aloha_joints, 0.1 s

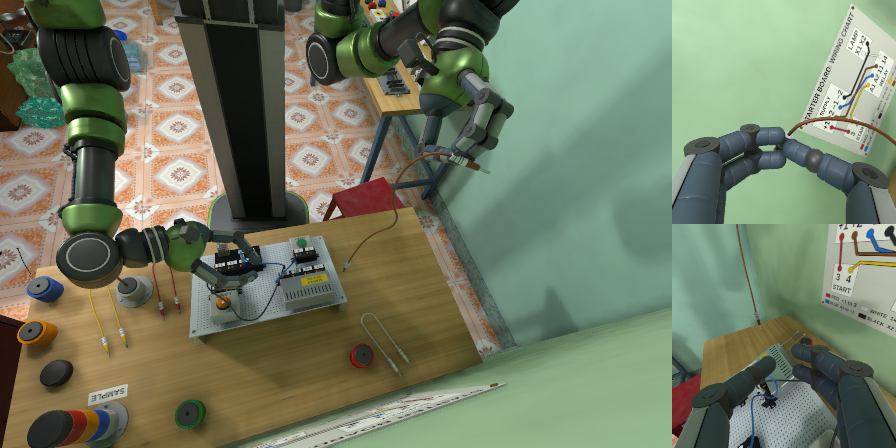R joints -7 11 67 71 -105 -3, 504 55 247, 24 90 -35, 96 -26 -1, 16, tips 0 -17 146, 12 16 147, -12 16 146. L joints 33 -3 144 40 -107 -4, 514 313 558, 98 -12 -13, -17 -35 -92, 0, tips 0 8 129, 12 -8 131, -12 -5 129. Torso joints 828. Base. Camera 733 119 801, -49 16 -86, 9 99 13
[0.568, -0.052, 2.506, 0.697, -1.873, -0.076, 0.00, 0.000, 0.008, 0.129, 0.012, -0.008, 0.131, -0.012, -0.005, 0.129, -0.125, 0.198, 1.175, 1.233, -1.838, -0.050, 0.12, 0.000, -0.017, 0.146, 0.012, 0.016, 0.147, -0.012, 0.016, 0.146, 0.828, 0.000, 0.000, 0.000]

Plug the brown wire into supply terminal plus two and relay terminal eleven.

[0.455, -0.002, 2.476, 0.797, -1.866, 0.060, 0.00, 0.000, 0.005, 0.128, 0.012, -0.003, 0.128, -0.012, -0.005, 0.130, -0.125, 0.197, 1.176, 1.233, -1.838, -0.050, 0.13, 0.000, -0.018, 0.146, 0.012, 0.017, 0.147, -0.012, 0.016, 0.146, 0.828, 0.000, 0.000, 0.000]
